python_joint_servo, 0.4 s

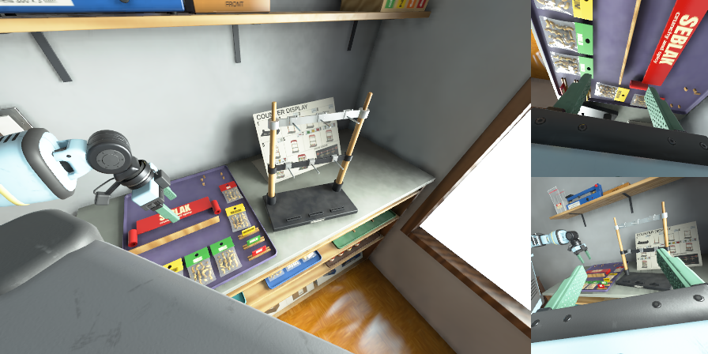R joints -4 46 29 109 146 -69 106, 361 -366 294, 40 90 18, 91 -40 -1, 101. L joints 94 93 -89 128 89 -70 -10, 337 395 167, 19 -18 -96, 70 71 0, 77. Torso joints 503. Base. Head 21 42. Camera 110 30 585, 69 26 -67, 35 -94 0
right.servo_j([-0.075, 0.810, 0.504, 1.895, 2.546, -1.204, 1.846])
right.gripper.move(0.101)
left.servo_j([1.645, 1.622, -1.552, 2.235, 1.556, -1.221, -0.176])
left.gripper.move(0.077)
torso.move(0.503)
base.move(0.000, 0.000, 0.000)
head.move(0.362, 0.734)

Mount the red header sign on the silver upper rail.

right.servo_j([-0.074, 0.810, 0.503, 1.895, 2.546, -1.204, 1.846])
left.servo_j([1.516, 1.647, -1.655, 1.995, 1.586, -0.968, -0.447])
